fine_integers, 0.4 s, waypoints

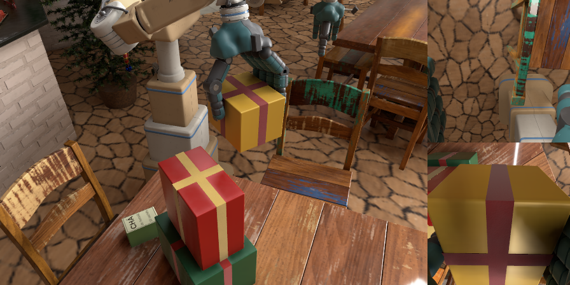R 512 -625 1220, 17 -15 -97, 67 74 0, 115, tips 0 -73 181, 43 68 183, 14 68 183, -14 68 183, -43 68 183. L 654 242 1028, 0 0 -100, 0 -100 0, 156, tips 0 97 180, 43 -93 183, 14 -93 183, -14 -93 183, -43 -93 183. Camera 675 -1293 1636, -27 74 -62, 95 31 -5
51180,-62523,122043,10500,27341,-1209,11466,0,-7261,18059,4273,6785,18348,1424,6786,18348,-1425,6784,18348,-4273,6784,18348,65352,24185,102775,-31394,-20,28,15640,0,9662,18023,4273,-9340,18342,1424,-9340,18342,-1424,-9340,18342,-4273,-9340,18342

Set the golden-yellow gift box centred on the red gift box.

47659,-75896,124332,10303,27315,-1228,9983,0,-6672,18215,4273,6485,18367,1424,6486,18367,-1424,6384,18367,-4273,6483,18367,65271,24172,102832,-31399,-18,46,15640,0,9662,18022,4273,-9340,18342,1424,-9340,18342,-1424,-9340,18342,-4273,-9340,18342
